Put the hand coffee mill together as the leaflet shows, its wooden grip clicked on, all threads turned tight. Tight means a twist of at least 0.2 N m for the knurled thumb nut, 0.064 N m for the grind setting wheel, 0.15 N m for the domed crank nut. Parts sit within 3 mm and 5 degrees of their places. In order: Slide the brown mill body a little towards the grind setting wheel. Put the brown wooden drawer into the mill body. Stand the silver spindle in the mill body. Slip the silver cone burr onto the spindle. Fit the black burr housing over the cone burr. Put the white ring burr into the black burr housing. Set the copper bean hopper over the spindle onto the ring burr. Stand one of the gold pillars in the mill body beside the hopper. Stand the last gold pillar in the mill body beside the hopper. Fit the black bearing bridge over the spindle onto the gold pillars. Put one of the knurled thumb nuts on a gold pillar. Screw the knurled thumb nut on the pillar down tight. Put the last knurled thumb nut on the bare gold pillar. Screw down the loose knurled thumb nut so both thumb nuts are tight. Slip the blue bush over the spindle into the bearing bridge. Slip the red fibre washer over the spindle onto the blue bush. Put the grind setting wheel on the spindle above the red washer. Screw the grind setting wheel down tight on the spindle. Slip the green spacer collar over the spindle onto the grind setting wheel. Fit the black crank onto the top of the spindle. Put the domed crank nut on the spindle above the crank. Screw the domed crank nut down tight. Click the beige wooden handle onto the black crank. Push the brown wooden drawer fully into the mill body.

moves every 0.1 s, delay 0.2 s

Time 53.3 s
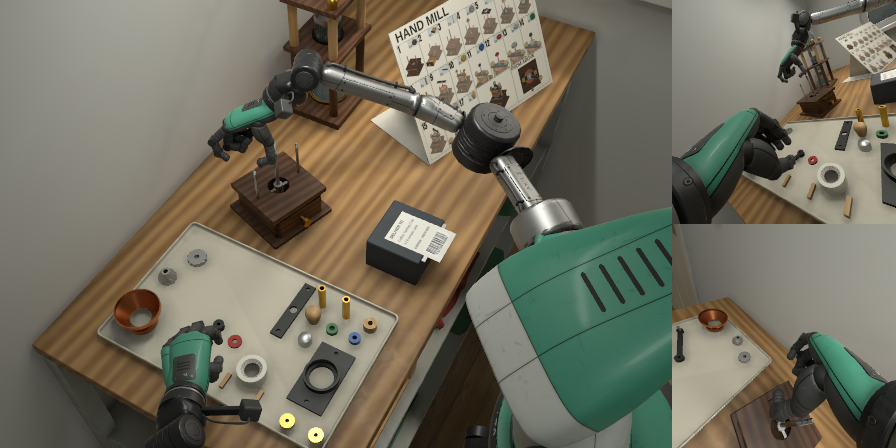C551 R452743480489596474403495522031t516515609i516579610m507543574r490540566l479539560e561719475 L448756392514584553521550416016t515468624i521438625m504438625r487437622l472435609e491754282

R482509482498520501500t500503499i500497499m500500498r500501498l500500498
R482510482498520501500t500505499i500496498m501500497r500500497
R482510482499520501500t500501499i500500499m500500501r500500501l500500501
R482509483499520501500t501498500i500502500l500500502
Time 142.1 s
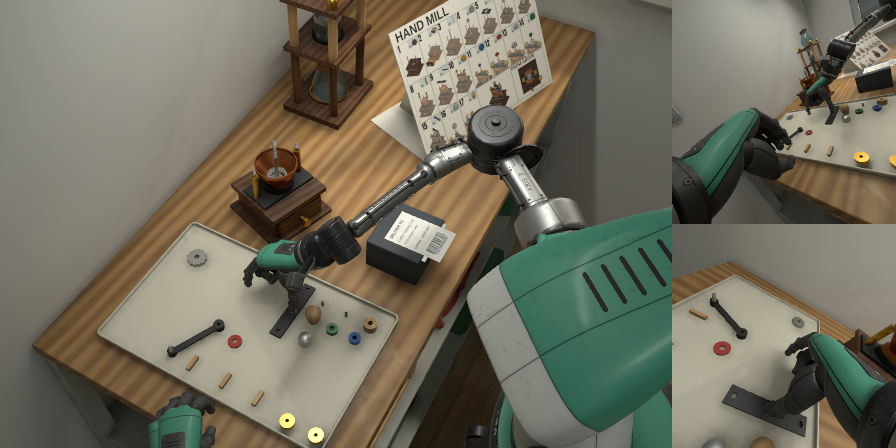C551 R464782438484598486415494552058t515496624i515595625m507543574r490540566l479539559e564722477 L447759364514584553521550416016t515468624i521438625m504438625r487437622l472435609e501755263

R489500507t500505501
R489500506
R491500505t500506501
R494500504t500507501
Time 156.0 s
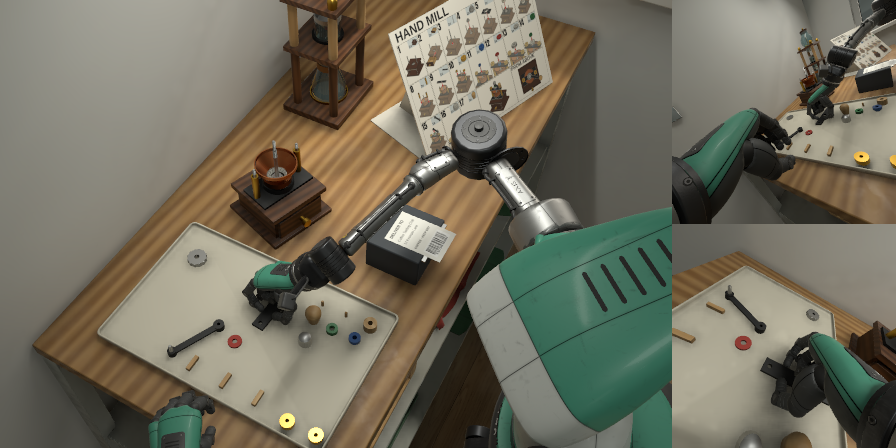C551 R465788429488598483416499554010t518529607i518563608m507545563r490543556l478541551e558723475 L447759364514584553521550416016t515468624i521438625m504438625r487437622l472435609e501755263

R500501500t500498500
Rt500497500i500502500
R500500500t500497500i500503500
Rt499496500i499506500m500500501r500499502l501500501
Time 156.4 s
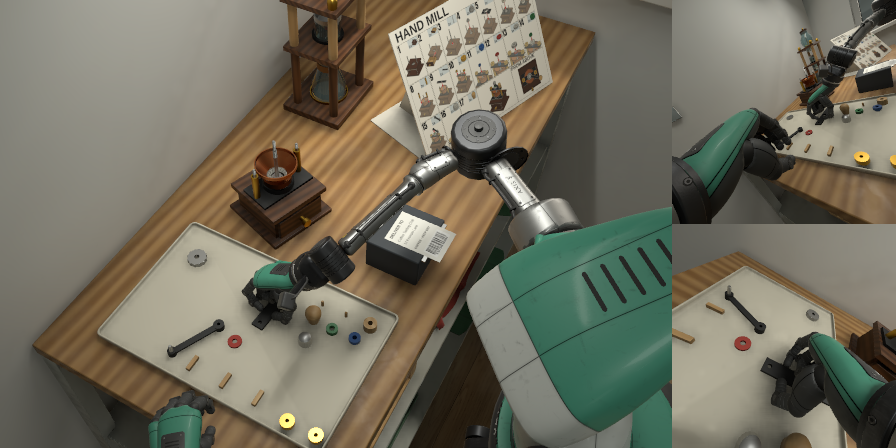C551 R465788429488598483416499554012t518527607i518564608m507545564r490543556l478541551e558723475 L447759364514584553521550416016t515468624i521438625m504438625r487437622l472435609e501755263

Rt499498500m500499505l501498503
Rm500500506r500498506l500499502
Ri500500499m500500506r500500504l500498506
Rm500500505r500500504
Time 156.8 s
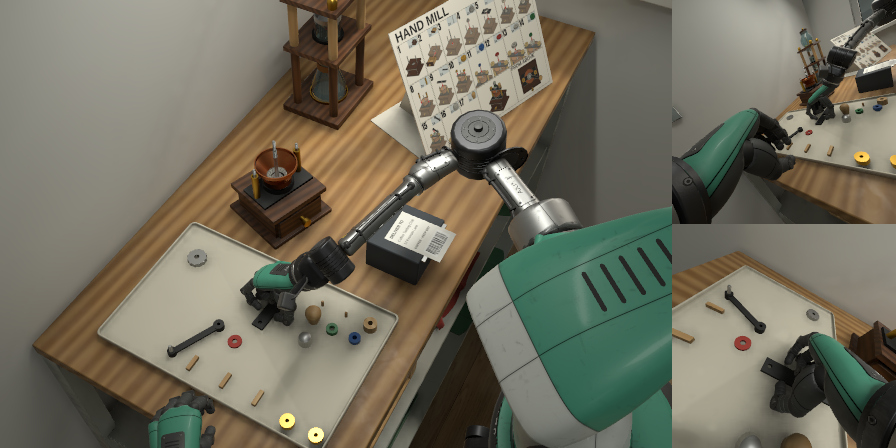C551 R465788429488598483416499554018t517524607i517570608m507544567r490542558l478540553e558723475 L447759364514584553521550416016t515468624i521438625m504438625r487437622l472435609e501755263

R502500503r500500502
R503500506m500500502r500500502l501500502
R506500509r500500502
R507499510
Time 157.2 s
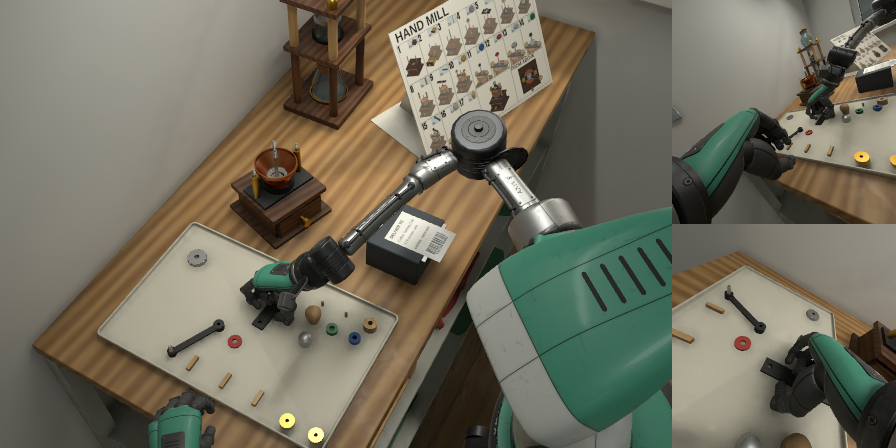C551 R465788430488598483416499554018t517524607i517569607m507544573r490541563l478539558e559723475 L447759364514584553521550416016t515468624i521438625m504438625r487437622l472435609e501755263

R506499509m500500501r500499501
R505499507r500499501
R504500505
R502500504
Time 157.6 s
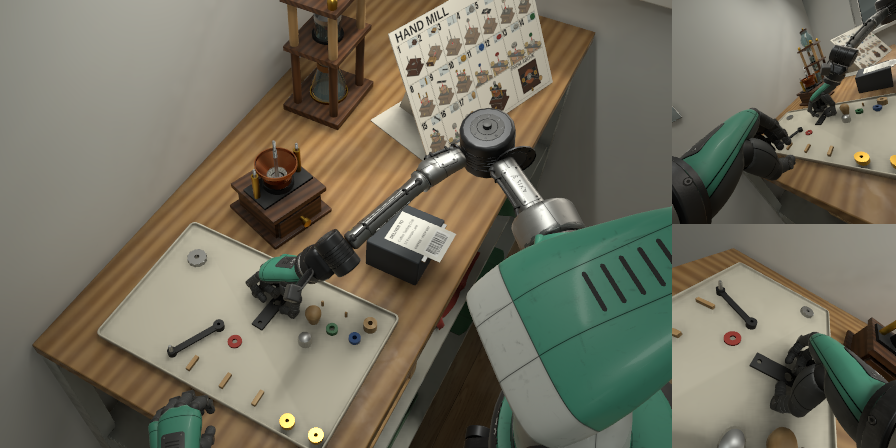C551 R468788434488598483416499554018t517524607i517569607m507544574r490541565l479539559e563724477 L447759364514584553521550416016t515468624i521438625m504438625r487437622l472435609e501755263

R501500502
hold
hold
hold
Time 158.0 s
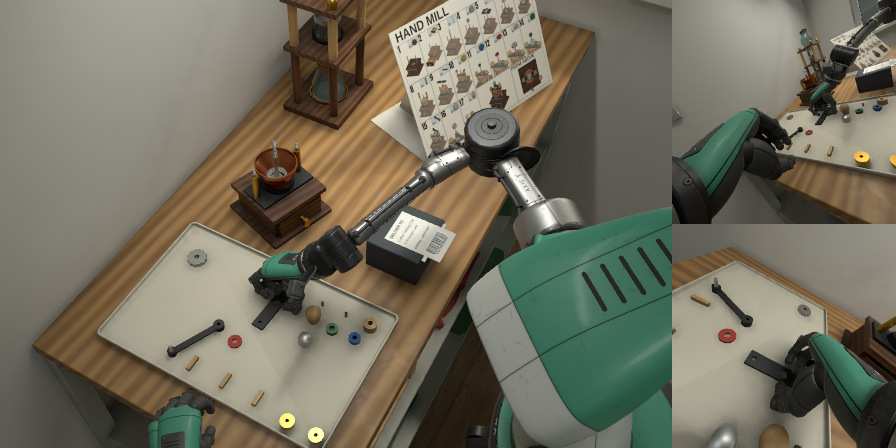C551 R469788435488598483416499554018t517524607i517569607m507544574r490541566l479539559e564724477 L447759364514584553521550416016t515468624i521438625m504438625r487437622l472435609e501755263

Rt500505499i500495500
hold
Ri500495500
Rt500498500i501495500
Ri501495500
Rt500498500i500499500
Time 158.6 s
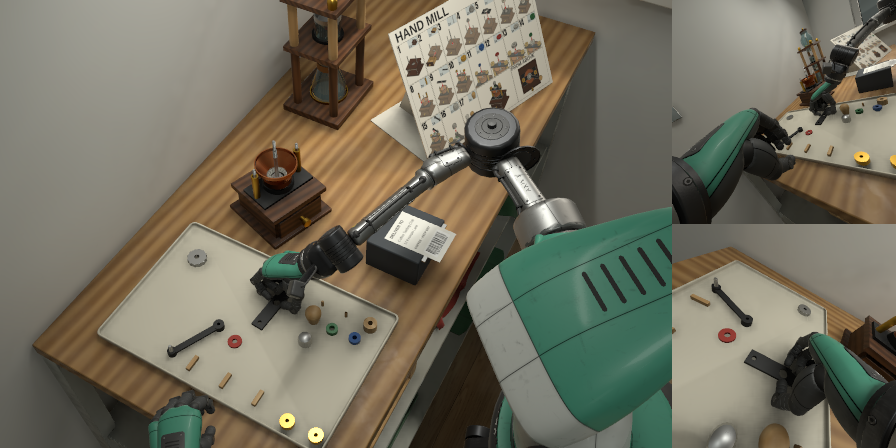C551 R469788435488598483416499554011t517528606i518564608m507544574r490541566l479539559e564724477 L447759364514584553521550416016t515468624i521438625m504438625r487437622l472435609e501755263

Rt500503499i500498498m500500499r500500499l500500499
Rt500505499i500497498m500500498
Rm500500497r500500498l500501498
Rt501504499i501495499
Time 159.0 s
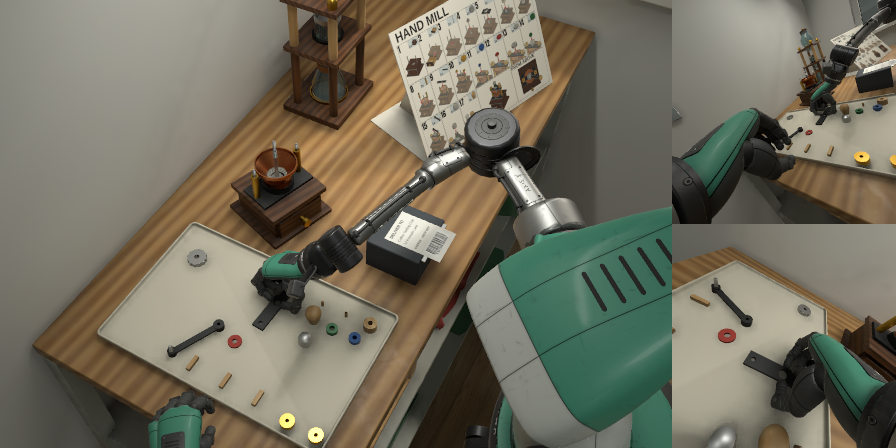C551 R469788435488598483416499554011t517527606i518563607m507544573r490541565l479539559e564724477 L447759364514584553521550416016t515468624i521438625m504438625r487437622l472435609e501755263

Ri501494498m500500498r500500498l500501498
Rt500504498
Rt500505497i501493497m500500498r500500498
R500495500
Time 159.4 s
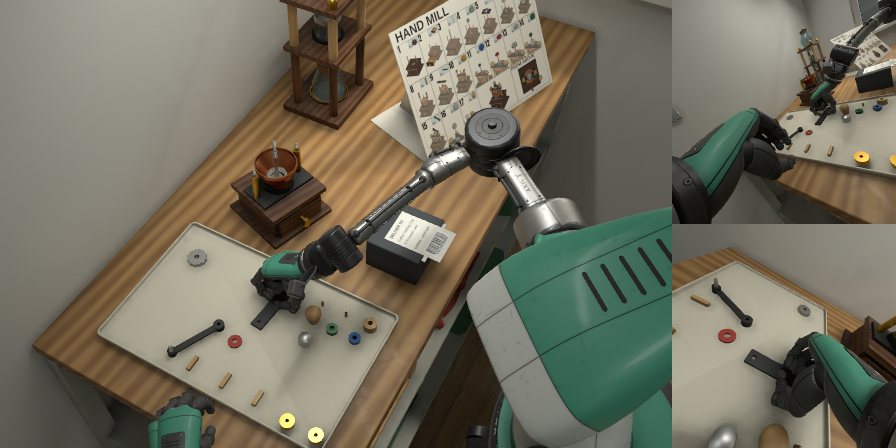C551 R469788435488598483416499554010t518528607i518563608m507544571r490541563l478540557e564724477 L447759364514584553521550416016t515468624i521438625m504438625r487437622l472435609e501755263

R500486501t500506497i502492496l501500499
R500471503
R501457508t500509496i502489495m500500499r500501499e508487501
R500449514500501500500e510483501
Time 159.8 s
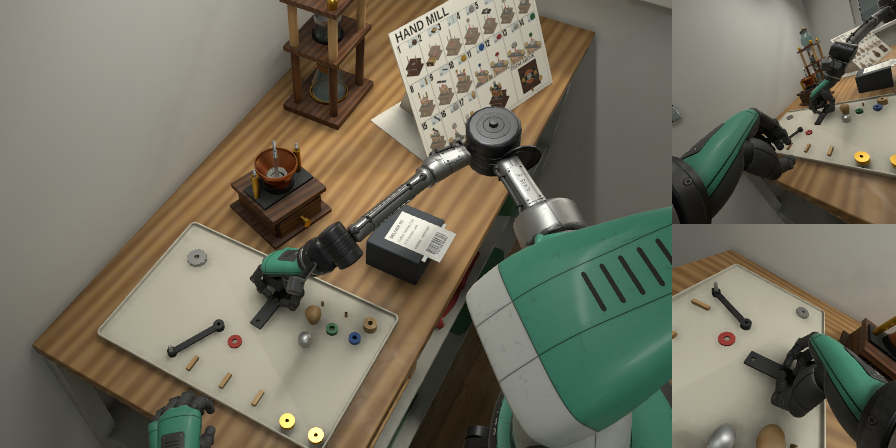C551 R469782435488598483416499554010t518529607i519563608m507544569r490541562l479540556e566723477 L447759364514584553521550416016t515468624i521438625m504438625r487437622l472435609e501755263

R500450522500503499500t500510495i501488494l500500499
R500454531500505499500
R500461538500506500500t500512494i502487493m500500499r500500499
R499465543500507500500
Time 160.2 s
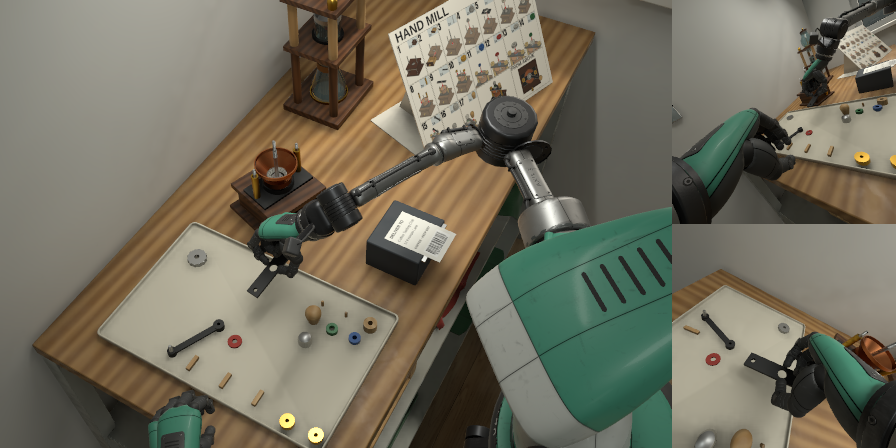C551 R469761446488598483418500558010t518528608i518563608m507544568r490541561l479540555e570717478 L447759364514584553521550416016t515468624i521438625m504438625r487437622l472435609e501755263

R499469545500507500500t500513493i503486492m500500499l500501499
R499470546500506500500
R499471546500506500500t500515492i503485492m500500499r500501499
R499470546500506500500e502494499
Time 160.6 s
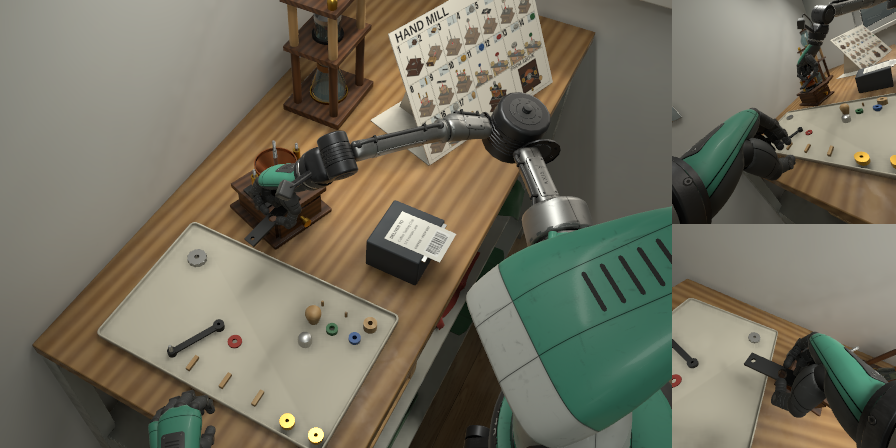C551 R468750462487598484423500564010t518528608i518563608m507544567r490541560l478541554e574717479 L447759364514584553521550416016t515468624i521438625m504438625r487437622l472435609e501755263

R499470546500507500500t501516492i503484491m500500499r500501499l500500499e500490498
R499471546500507500500
R499474545501507500500t502517491i502483490m500500499r499500499
R500484538501506500500
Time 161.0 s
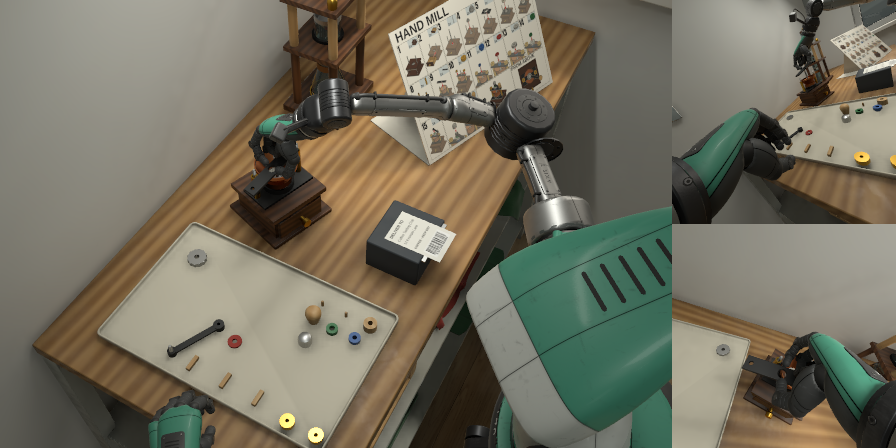C551 R468737483485598485430501572009t517529608i524561609m507544566r490542559l478541553e574713478 L447759364514584553521550416016t515468624i521438625m504438625r487437622l472435609e501755263

R500499525t503518490i500482489m500501499r500500499
R500509512t502519488m500501499l501500499
R500510504
R500505500t501521487i504481487m500500499r500500499
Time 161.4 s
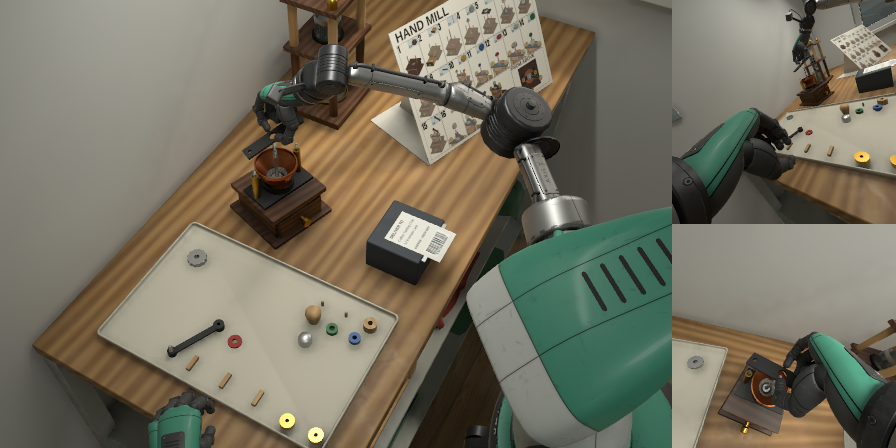C551 R468736493485598486433500574010t518528608i518562609m507545565r490542558l478541553e573713478 L447759364514584553521550416016t515468624i521438625m504438625r487437622l472435609e501755263

hold
Ri504480487m500500499l500501499
Rt502522486i504479486m500500499r499501499
hold
